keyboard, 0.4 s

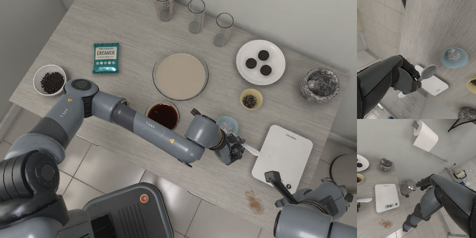R 275 647 -17, 0 100 0, 95 0 32, 96, tips 17 -13 122, 29 106 123, 6 107 125, -18 107 121. L 186 880 136, 82 49 29, 16 -69 70, 0, tips 17 -41 123, 24 -56 124, 6 -55 123, -14 -43 57. Camera 1053, -1 97 24, 100 1 0

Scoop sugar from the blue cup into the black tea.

L> d8 w20 k3 q13 l8 index 0 1 -1 middle 0 1 -1
